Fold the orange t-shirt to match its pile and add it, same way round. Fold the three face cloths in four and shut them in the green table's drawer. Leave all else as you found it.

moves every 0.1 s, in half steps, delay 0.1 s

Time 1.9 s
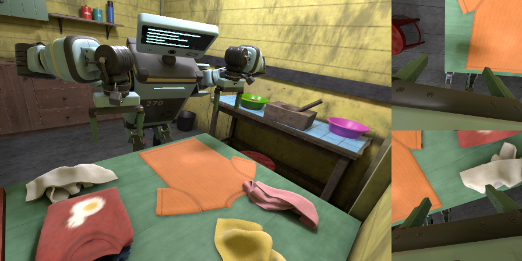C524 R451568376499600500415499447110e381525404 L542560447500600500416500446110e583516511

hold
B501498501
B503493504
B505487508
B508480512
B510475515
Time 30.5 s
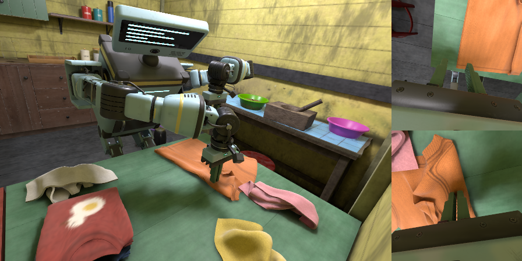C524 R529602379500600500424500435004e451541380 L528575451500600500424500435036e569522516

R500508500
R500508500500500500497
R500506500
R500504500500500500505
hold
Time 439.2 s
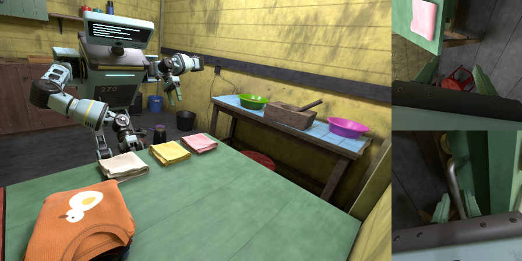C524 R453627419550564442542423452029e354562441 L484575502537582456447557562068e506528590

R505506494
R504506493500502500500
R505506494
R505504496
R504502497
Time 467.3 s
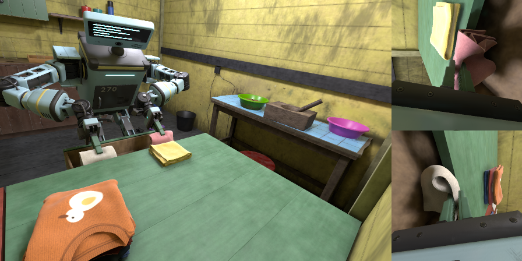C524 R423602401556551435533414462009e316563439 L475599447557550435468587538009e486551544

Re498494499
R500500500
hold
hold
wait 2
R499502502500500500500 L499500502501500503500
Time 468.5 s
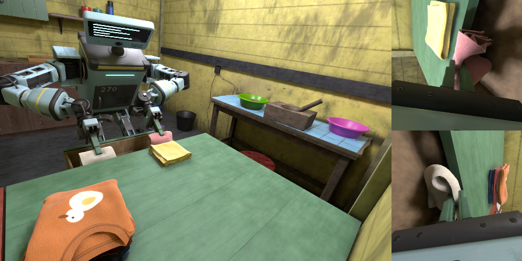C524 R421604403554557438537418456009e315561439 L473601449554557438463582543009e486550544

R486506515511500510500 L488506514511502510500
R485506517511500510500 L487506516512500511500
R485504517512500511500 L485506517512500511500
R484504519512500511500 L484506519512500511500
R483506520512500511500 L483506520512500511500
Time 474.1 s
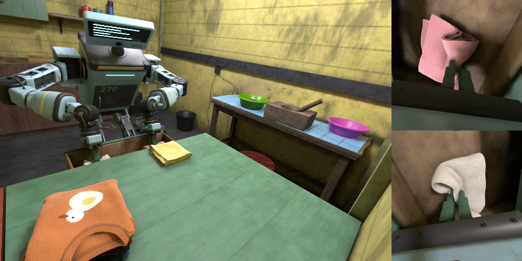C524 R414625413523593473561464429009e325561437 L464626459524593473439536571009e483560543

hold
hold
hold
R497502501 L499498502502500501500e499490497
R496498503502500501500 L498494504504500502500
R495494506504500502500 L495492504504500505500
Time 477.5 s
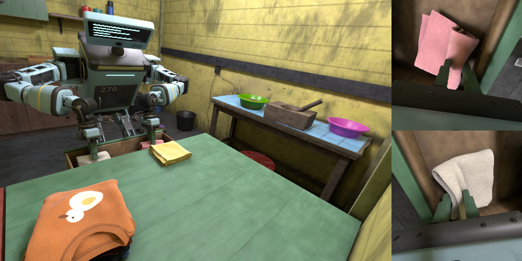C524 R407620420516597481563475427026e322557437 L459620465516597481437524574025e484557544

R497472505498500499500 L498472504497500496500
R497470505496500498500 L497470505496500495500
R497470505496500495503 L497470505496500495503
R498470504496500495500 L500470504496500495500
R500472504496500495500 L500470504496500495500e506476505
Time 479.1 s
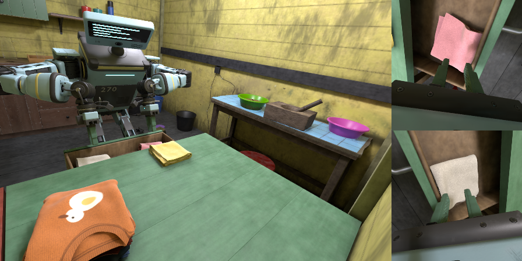C524 R408605423523594473561465429038e318552437 L459604468522594474439534571037e488547547

R539486511493500492509 L512476520497500496506
R547486513491500491500e533494497 L517470524
R553486516488500492508e542490497 L519468525498500499507
R555486515489500490500e546498499 L520468526496500498500
R556488513489500490509e543504499 L520472526497500496506
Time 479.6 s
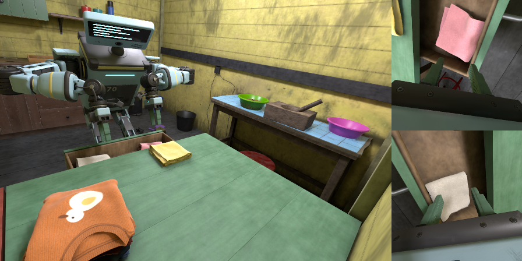C524 R420601426529589465558455433057e326551436 L463597474524593472440537571051e492544552

R556490513489500490500e547506501 L520474526497500496500
R556492513489500490507e544504502 L522474527497500496506
R557496511489500490500e547504504 L524476528
R557498511491500491505 L521478529498500499506
R557500511492500494500 L521478529498500499500
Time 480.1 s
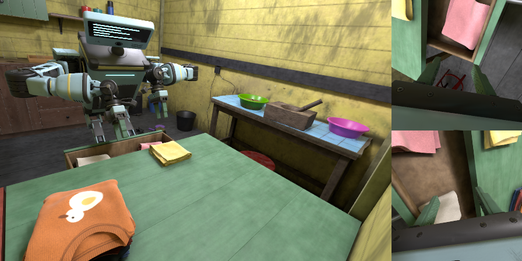C524 R436599430537582457553443438078e339552437 L469590481527591469441541569068e498540561

R557502511492500494505 L524478528498500499505
R559504512492500494500 L526480529499500497500
R561504513492500494505 L528482530497500496505e513484536
R560502510494500495500 L528482530
R558502509494500495505 L528482530498500499506
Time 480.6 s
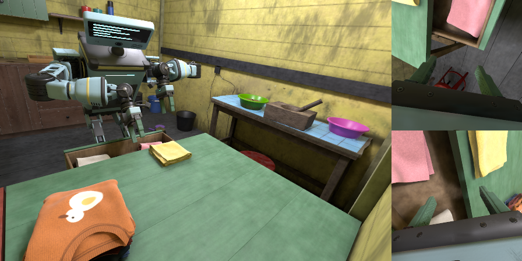C524 R452600433541577451550436442088e353555440 L476584489528590467442543569079e502537571

R557504507493498492500 L527482530498500499500
R555506503493498492503e545500518 L527484532498498499505
R551508497494500495500e544502520 L527486532499500497500
R548510493 L529486531499500497504
R544518489498500499500 L528488528498500499500
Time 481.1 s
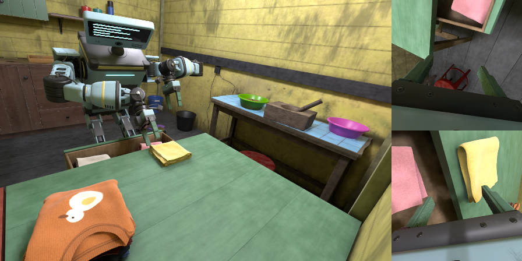C524 R468601433545571447547430446096e366556445 L483580498530589466442545568094e506535582

R539522486498500499500 L526490524498500499500
R529520488 L520494519
R518514491 L513496514
R509506496
R503502499 L502500501498500499503
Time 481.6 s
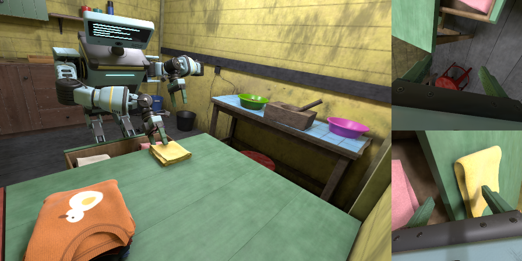C524 R476606430546571446547430446096e374559449 L489578503530589465442546567094e507536590

L500500500
hold
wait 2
R500502500
R500506500
R500510500
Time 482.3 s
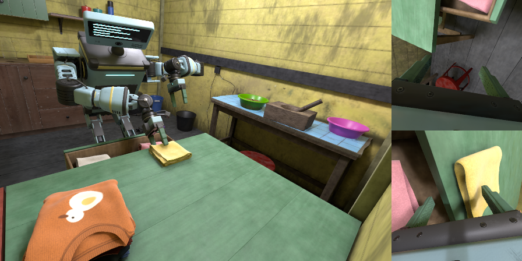C524 R476606430546571446546429447096e374560450 L489577503531588464442547567097e508536591

R500510500
R500508500
R500508500
R500510500
R500510500
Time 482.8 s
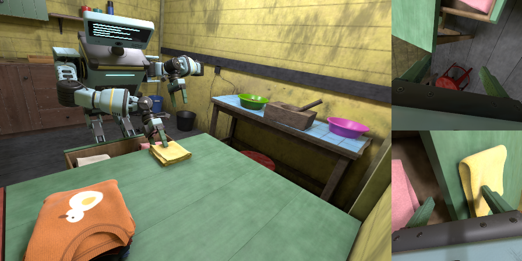C524 R476609430546571446546429447096e374561450 L489577503531588464442547567097e508536591

R500510500
R500510500
R500510500
R500498500
hold
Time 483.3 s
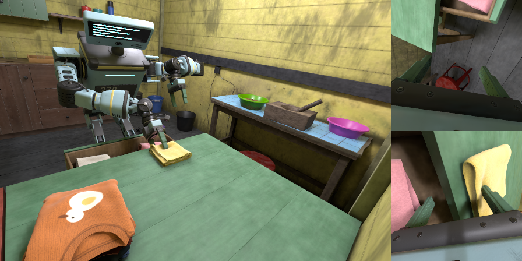C524 R476610430546570446546429447096e374562450 L489577503531588464442547567097e508536591

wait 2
R500502500
hold
R499502502
R495502504
R494502508
R489502512
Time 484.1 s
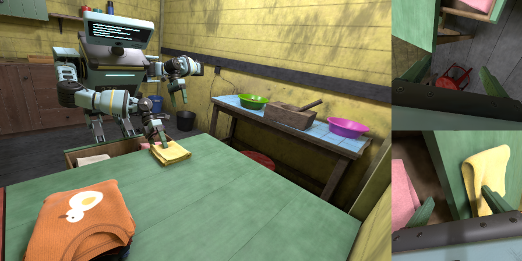C524 R475610431546571446546429447096e374562450 L489578503531588464442547567097e508536591

R485502517
R484502519
R483502520
R483502520
R484502519
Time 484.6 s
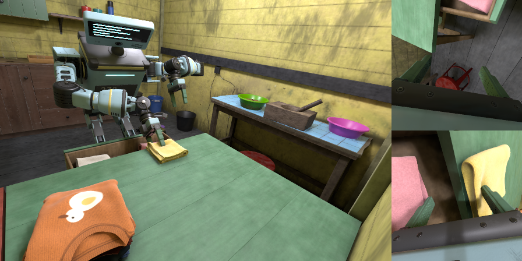C524 R471610436546571446546429447096e371562448 L489577503531588464442547567097e508536591

R484502519
R486502515
R490500511
R494500508
hold
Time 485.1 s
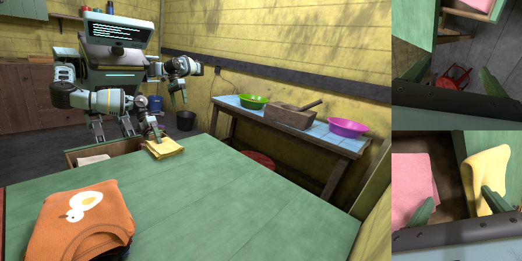C524 R468610439546570446546429447096e369563447 L489577503531588464442547567097e508536591

hold
R500502500
hold
R500500500501500498500
R501498498499500497500
R504496497494500495495
R505494496490500493500
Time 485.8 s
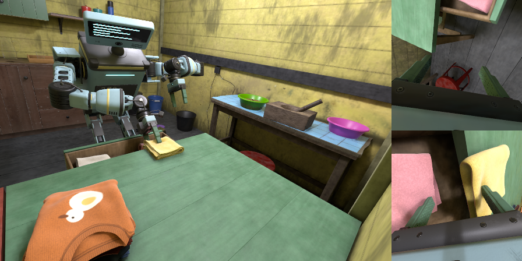C524 R468610440547570446545428447096e368563447 L489577503531588464442547567097e508536591

R505492494488500489491
R506490492487500486500e496500498
R506488492485500486489
R506486492485500486500
R505488494484500487490
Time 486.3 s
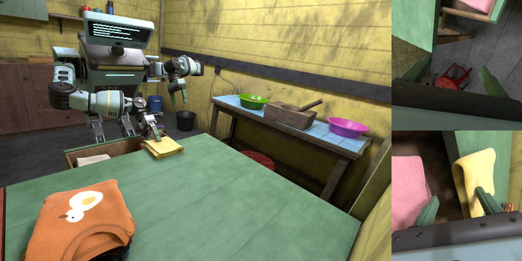C524 R469607438554557438537418456072e367564447 L489577503531588464442547567097e508536591

R506486492482500486500
R506486492485500486492
R506490492486500488500
R505490494488500489496
R504492497491500491500
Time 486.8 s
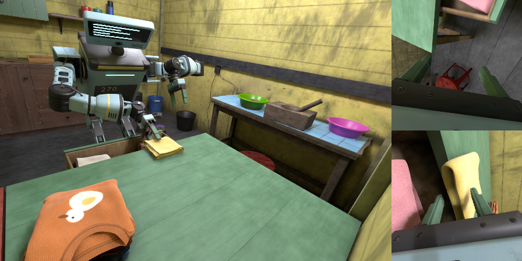C524 R471604436560539431526408470050e367567447 L489577503531588464442547567097e508536591

R501494498494500495500
R501498498
hold
hold
R500500500500500500486
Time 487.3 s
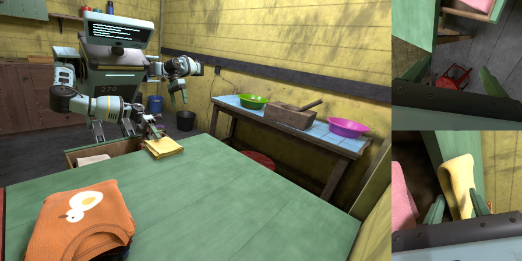C524 R471603436562535429522406474050e367567447 L489578503531588464442547567097e508536591

hold
hold
hold
R500500500500500500486
hold
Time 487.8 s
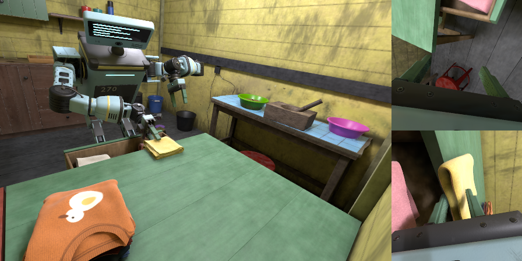C524 R471603436562534429522406474023e367567447 L489577503531588464442547567097e508536591

R500500500500500500497
R500500500500500500490
R500500500500500500490
R500500500500500500493
R500502500500500500494
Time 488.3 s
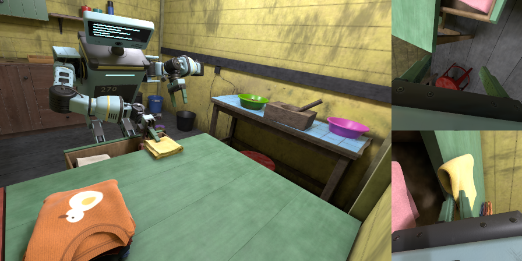C524 R471602436562534429522406474009e367567447 L489577503531588464442547567097e508536591

R500502500500500500495
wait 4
R497498501502500501500
R494494504503500504500
R489488503504502505500
R487482504504502505500
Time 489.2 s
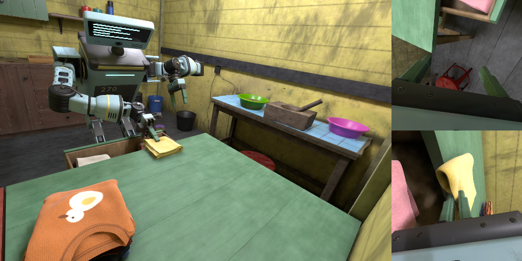C524 R470602436561537430524407472008e366567447 L489578503531588464442547567097e508536591

R484480505504500505500e491478491
R481480506506500505500
R479480505508500506500
R480478503508500506500
R481480502508500506500
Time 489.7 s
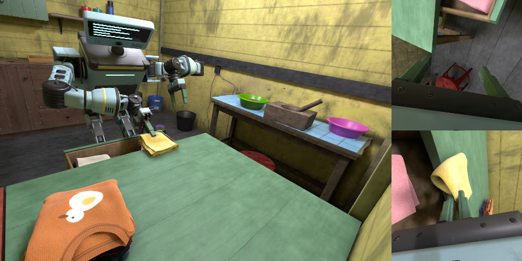C524 R465596438559544432529410467008e363562444 L489577503531588464442547567097e508536591

R479480501508502506500
R477480502505500507500
R477482502505500507500
R476482499508500506500
R476480499508500506500
